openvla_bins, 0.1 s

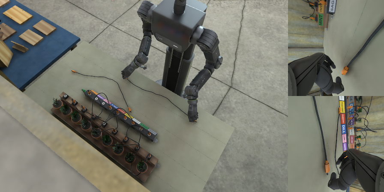R -151 -161 1575, -58 14 81, -45 77 -45, 15, tips 14 20 91, 14 59 91, 5 36 63, -8 34 56, -18 33 50. L 347 156 1393, 55 67 50, 50 -75 44, 15, tips 14 -20 91, 14 -59 92, 6 -37 62, -9 -34 55, -18 -33 50. Base. Camera 1314, 0 -50 -87

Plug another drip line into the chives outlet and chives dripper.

127 129 131 128 127 126 47 128 128 128 128 128 128 128 128 128 128 128 128 128 128 128 128 129 131 128 131 129 51 128 128 128 128 128 128 128 128 128 128 128 128 128 128 128 128 128 128
